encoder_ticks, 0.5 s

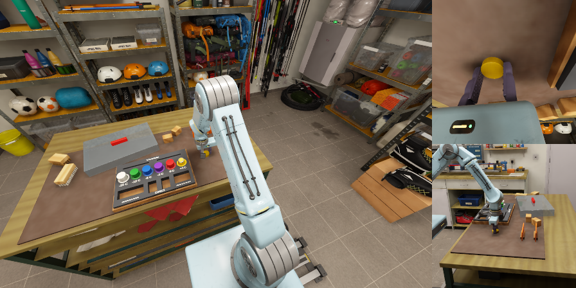R joints -5 43 -3 103 -6 40 -10, 577 27 24, 0 0 -100, 0 100 0, 36. Torso joints 582. Base. Camera 16 157 672, 66 -24 -71, -35 -94 0
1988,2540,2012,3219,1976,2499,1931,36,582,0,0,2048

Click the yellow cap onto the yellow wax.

1943,2496,2005,3227,1965,2542,1959,26,582,0,0,2048
